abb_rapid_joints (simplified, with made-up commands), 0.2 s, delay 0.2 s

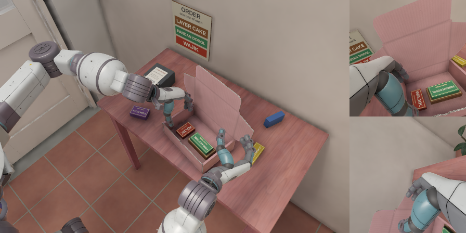R joints 57 16 1 126 25 -72 114, 801 -207 248, 69 73 2, 66 -61 -44, 69, tips 21 13 153, 30 103 155, 6 102 155. L joints 120 42 -83 114 53 -77 86, 769 45 139, 5 -22 -97, -99 -13 -2, 83, tips 22 -6 153, 30 -110 155, 6 -109 154. Torso joints 325. Base. Camera 418 -442 964, 33 49 -81, 78 -62 -6
T_ROB_R: MoveAbsJ [57.4,16.4,1.3,125.6,24.6,-71.9,113.8], v10, fine, tool0;
T_ROB_R: g_MoveTo 68.7;
T_ROB_R: Set_thumb [21.3,13.4,153.2];
T_ROB_R: Set_index [30.4,102.6,154.8];
T_ROB_R: Set_middle [5.9,102.4,154.7];
T_ROB_L: MoveAbsJ [119.7,42.0,-82.5,114.0,52.9,-77.4,86.0], v10, fine, tool0;
T_ROB_L: g_MoveTo 83.5;
T_ROB_L: Set_thumb [21.5,-5.7,153.2];
T_ROB_L: Set_index [29.9,-109.6,154.6];
T_ROB_L: Set_middle [5.6,-109.4,154.3];
Set_torso [324.9];
Set_base [0.0,0.0,0.0];

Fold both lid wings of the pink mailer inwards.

T_ROB_R: MoveAbsJ [57.4,16.4,1.3,125.7,24.5,-71.9,113.8], v10, fine, tool0;
T_ROB_R: g_MoveTo 68.9;
T_ROB_R: Set_index [30.3,103.2,154.7];
T_ROB_R: Set_middle [5.9,102.5,154.7];
T_ROB_L: MoveAbsJ [113.1,50.1,-75.6,118.9,48.5,-67.8,105.2], v200, fine, tool0;
T_ROB_L: g_MoveTo 83.3;
T_ROB_L: Set_thumb [21.5,-6.0,153.3];
T_ROB_L: Set_index [29.9,-110.3,154.6];
T_ROB_L: Set_middle [5.6,-109.6,154.3];
Set_base [0.0,0.1,0.0];
